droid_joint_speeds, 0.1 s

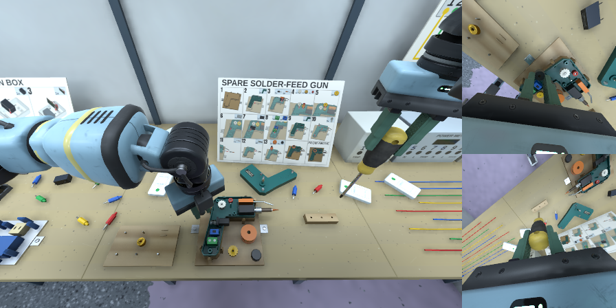R joints 140 55 -83 114 -67 107 -98, 420 -263 302, -1 1 -100, 34 94 0, 31. L joints 119 27 -95 117 -91 86 -57, 406 72 95, 1 0 -100, 54 -84 0, 18. Torso joints 393. Base. Head 0 45. Camera 201 0 499, 71 0 -71, 0 -100 0

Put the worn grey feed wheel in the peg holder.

[0.00, -0.01, 0.00, 0.00, 0.00, 0.00, 0.00, 1.00, 0.02, 0.74, -0.09, 0.69, -0.12, 0.04, -0.43, 0.86, 0.001, 0.000, 0.000, 0.00, 0.00, 0.00]
